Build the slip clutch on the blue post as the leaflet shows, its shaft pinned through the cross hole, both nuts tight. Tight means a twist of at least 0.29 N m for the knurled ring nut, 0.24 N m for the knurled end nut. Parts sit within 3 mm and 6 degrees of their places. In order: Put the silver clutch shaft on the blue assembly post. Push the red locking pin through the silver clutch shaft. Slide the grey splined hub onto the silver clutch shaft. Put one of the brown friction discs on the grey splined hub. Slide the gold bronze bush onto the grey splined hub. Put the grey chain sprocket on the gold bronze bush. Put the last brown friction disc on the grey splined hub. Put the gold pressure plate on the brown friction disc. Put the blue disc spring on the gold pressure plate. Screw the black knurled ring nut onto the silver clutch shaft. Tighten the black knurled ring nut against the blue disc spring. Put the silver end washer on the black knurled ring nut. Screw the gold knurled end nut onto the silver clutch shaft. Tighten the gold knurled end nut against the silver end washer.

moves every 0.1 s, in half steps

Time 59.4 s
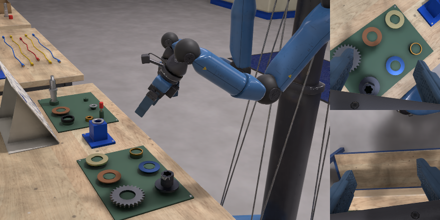C524 R508668679500600500559500419094e583634665 L489630546449584516533502594094e586616561

hold
B502498499
B507493496
L498500501 B514486493
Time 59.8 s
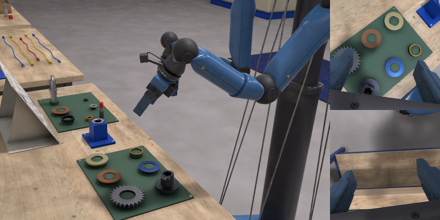C524 R507667680499600500558501418094e581634666 L486629548449584517534502594094e584616561

B521479490
B527473487
B530470484
B531468483
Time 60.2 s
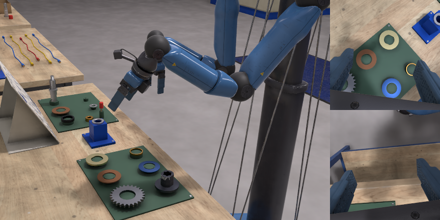C524 R491668688500600500554500416094e567634670 L464630557450585519538502592094e565616565

B531468484
B530470485
B526474487
B521479489
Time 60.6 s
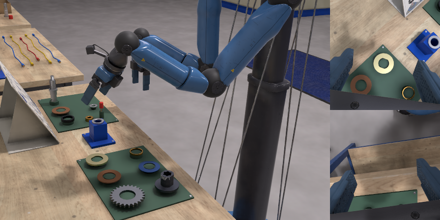C524 R477668697500600500551500414094e550634676 L445630566451585521542502591094e544616571

B515484492
B509491495
hold
hold
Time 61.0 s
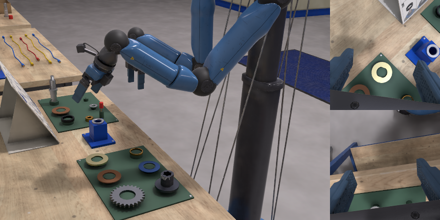C524 R472668700500600500550500413094e545634678 L437630570451585522543502590094e536616574

hold
hold
hold
hold
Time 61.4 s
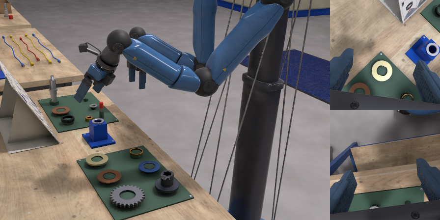C524 R472668700500600500550500413094e545634678 L439630570451584522543502590094e537616574

R467504504496500506477 L518514491501498502484
R438506507493498516500 L543528479501494504500
R418508509491498521500 L560540467502492506500
R402508509488500524500 L571546461502490506500
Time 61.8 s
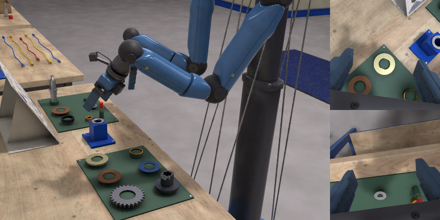C524 R460669701490599495550501414091e538635680 L446635565448583520540502592094e546622574

R390508511487500527500 L572552460504488505500
R387510513487500527500 L571554461504488505500
R387512513487500527500 L572554460502488506500
R389510512487502527500 L574552460502486506500
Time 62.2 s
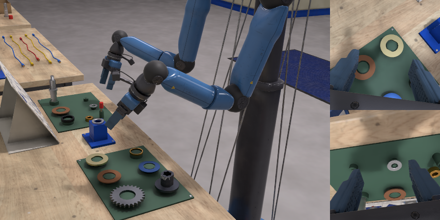C524 R436672703472595485550502414071e525634685 L463647557443580518531501595078e564630575

R389508512487502527500 L576552459502484506500
R390506511485500527500 L574552460502484506500
R390506511484502526500 L574552460502484506500
R391506513484502526500 L574552458500484506500
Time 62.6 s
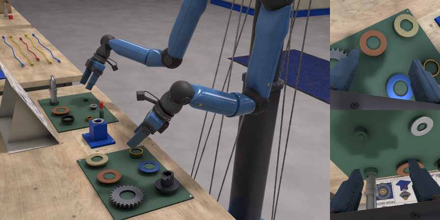C524 R408674706452584474549501413071e511631691 L482660546437576511517500598078e582634581

R393508512486502525500 L574554458500482506500
R399506512486502525500 L572552459500480506500
R418504509488502520500 L570550459500480506500
R441502508493502514500 L567548463501482504500
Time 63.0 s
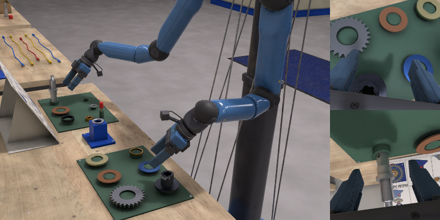C524 R388676709440573467548500412071e497624697 L498672537432573502503500600078e594635590

R469500504497502508500 L556538469501484504500
L541528477499488503500
L521516487498494501500
L507504497500498500500
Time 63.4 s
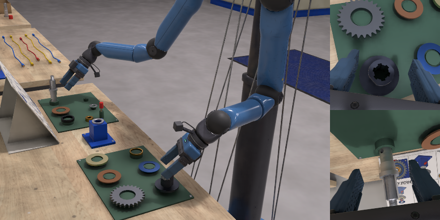C524 R385675709438571467547500412071e495623698 L505677533431572497496500600078e598634595

hold
hold
R482492488498500501484
R465482477
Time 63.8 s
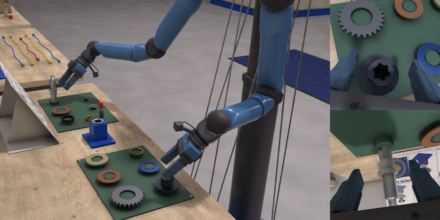C524 R383674707438571466547500412071e494622698 L505677533431572497496500600078e598634595

R460482475 L499500498
R461490477
R461494479
R467496483
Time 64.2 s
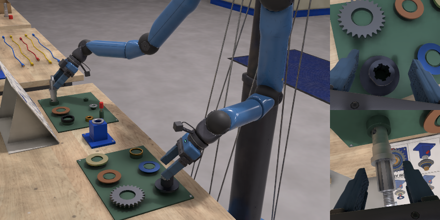C524 R375672702438571466547499412055e486617697 L505677533431572497496500600078e598634595

R481498490
hold
hold
R502500499500500500460
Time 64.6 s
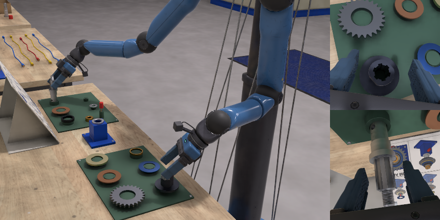C524 R372672701438571466547500412055e484616697 L505677533431572497496500600078e598634595

R502500499500500500460
R500500500500500500460
hold
R500500500500500500460
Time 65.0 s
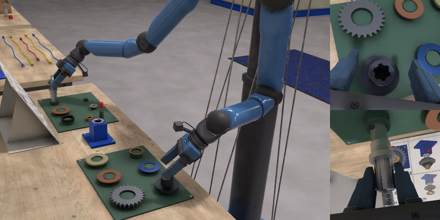C524 R372672701438571466547500412027e484616697 L505677533431572497496500600078e598634595

R500500500500500500469
R502502499
hold
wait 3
R502476499
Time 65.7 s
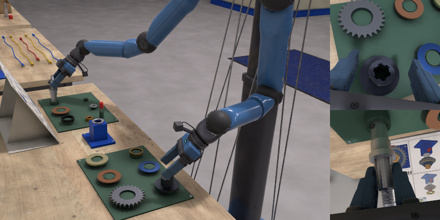C524 R372672701437570466547500412026e484616697 L505677533431572497496500600078e598634595

R505450496
R519436477500504496500
R539440452501510493500
R555450433501516493500
